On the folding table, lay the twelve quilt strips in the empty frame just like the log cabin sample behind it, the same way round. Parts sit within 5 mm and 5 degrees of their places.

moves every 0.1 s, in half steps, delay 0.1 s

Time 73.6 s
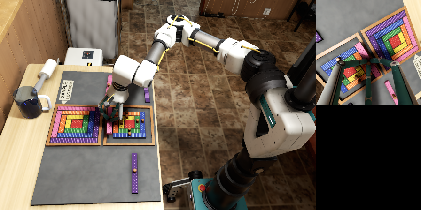C550 R476722411480598499445490583009t500489699i511507700m492505700e542656488

R504514499501502502500
R504530499503504503500
R504538499
R504536499
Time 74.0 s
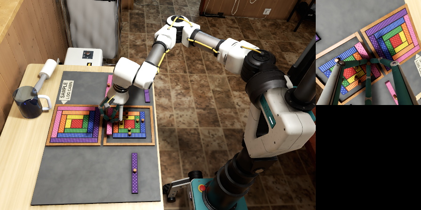C550 R477725411479598500446489584009t500489699i511507700m492505700e542657488

R504524499
R506512500
R508504500
R508502498499502498500
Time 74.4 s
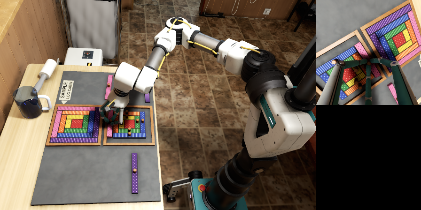C550 R477729411479598500447488584009t500489699i511507700m492505700e542659488

R501502498501502489500
R495504497501500477500
R489504497501500468500e466486464
R489504497502500466500
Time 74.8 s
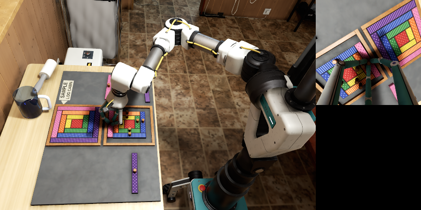C550 R477730411488599501446493584009t500489699i511507700m492505700e540659485

R493502496503500474500
hold
hold
hold
